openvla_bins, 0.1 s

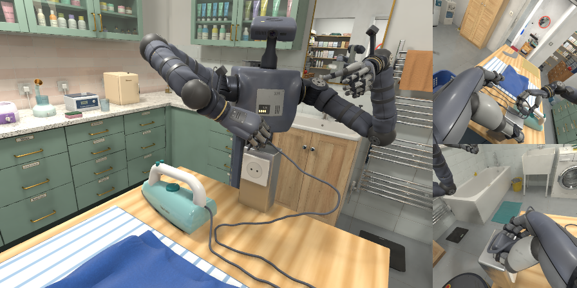R 115 -24 724, 36 47 81, 85 19 -49, 29, tips 19 29 124, 22 73 125, 4 72 125, -12 70 121, -27 66 109. L 351 -187 728, -95 31 7, -6 -38 92, 96, tips 15 12 123, 21 -106 124, 4 -106 125, -13 -107 122, -28 -104 102. Camera 468, 6 -93 -36

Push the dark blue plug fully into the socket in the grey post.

126 132 128 126 128 127 37 127 124 133 128 131 130 128 130 129 127 129 129 128 128 128 128 128 128 128 128 128 255 128 128 128 128 128 128 128 128 128 128 128 128 128 128 128
